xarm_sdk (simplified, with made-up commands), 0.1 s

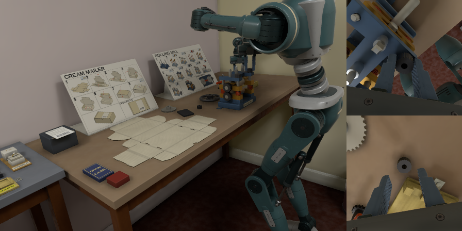R 540 -392 66, -1 1 -100, -78 -63 0, 41. L 282 -59 182, 0 1 -100, -85 -53 0, 25. Base. Camera -399 1211 471, 67 -66 -34, -73 -68 -10
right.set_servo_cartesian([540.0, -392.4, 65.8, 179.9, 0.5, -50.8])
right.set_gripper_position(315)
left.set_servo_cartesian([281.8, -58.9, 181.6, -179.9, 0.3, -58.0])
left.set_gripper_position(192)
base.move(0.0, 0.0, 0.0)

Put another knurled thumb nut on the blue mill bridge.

right.set_servo_cartesian([540.1, -392.5, 65.6, 179.8, 0.5, -50.8])
left.set_servo_cartesian([281.8, -58.9, 180.6, -179.9, 0.3, -85.5])
left.set_gripper_position(7)
base.move(-0.1, 0.2, 0.0)
